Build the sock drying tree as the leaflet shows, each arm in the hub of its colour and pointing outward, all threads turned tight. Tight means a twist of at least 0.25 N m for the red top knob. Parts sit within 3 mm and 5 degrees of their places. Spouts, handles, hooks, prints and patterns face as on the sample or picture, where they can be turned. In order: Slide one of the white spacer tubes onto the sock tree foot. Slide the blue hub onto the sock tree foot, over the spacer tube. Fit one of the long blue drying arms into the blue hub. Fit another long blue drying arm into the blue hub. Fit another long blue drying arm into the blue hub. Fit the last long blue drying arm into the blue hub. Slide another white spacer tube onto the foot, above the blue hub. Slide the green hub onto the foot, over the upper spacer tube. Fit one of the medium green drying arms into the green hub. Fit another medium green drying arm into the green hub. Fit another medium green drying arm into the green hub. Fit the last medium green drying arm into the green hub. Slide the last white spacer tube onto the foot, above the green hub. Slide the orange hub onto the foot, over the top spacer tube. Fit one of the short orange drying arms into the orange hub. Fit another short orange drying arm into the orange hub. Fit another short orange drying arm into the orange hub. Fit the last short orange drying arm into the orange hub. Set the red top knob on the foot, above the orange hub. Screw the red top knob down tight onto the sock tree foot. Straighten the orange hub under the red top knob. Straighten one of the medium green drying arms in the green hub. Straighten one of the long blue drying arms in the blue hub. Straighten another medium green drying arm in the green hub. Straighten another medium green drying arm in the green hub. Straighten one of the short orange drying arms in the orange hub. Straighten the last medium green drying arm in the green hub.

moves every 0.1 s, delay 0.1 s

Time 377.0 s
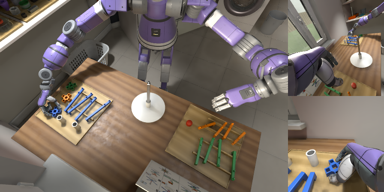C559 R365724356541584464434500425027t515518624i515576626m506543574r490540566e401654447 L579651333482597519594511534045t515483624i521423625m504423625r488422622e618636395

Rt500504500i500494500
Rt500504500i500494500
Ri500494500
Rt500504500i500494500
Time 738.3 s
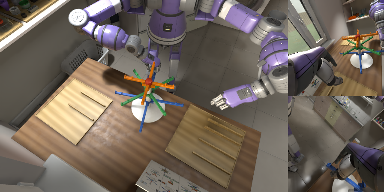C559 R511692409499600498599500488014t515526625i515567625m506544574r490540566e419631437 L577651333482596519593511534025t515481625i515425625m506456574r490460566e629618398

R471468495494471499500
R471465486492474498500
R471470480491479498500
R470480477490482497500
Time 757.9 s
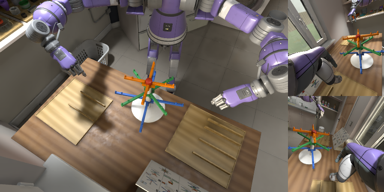C559 R426651374525597508563490423024t515519624i515574626m506543574r490540566e410617458 L576651333482596519593511535017t515476624i515430625m506456574r490460566e629618398

done
